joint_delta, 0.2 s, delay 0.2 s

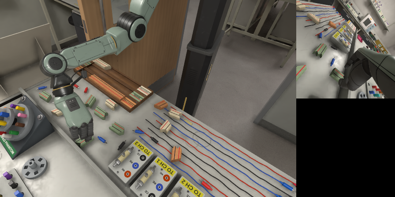R joints -75 34 59 36 -82 -92, 130 638 63, 6 17 -98, -95 32 -1, 25, tips 20 25 149, 20 87 150, 8 52 89, -13 49 80. Torso joints 817. Base. Camera -247 852 637, 31 -62 -72, -88 -48 3

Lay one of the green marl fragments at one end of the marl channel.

R502504452510533473499t500500500i500500500m500500500r500500500 B500500500
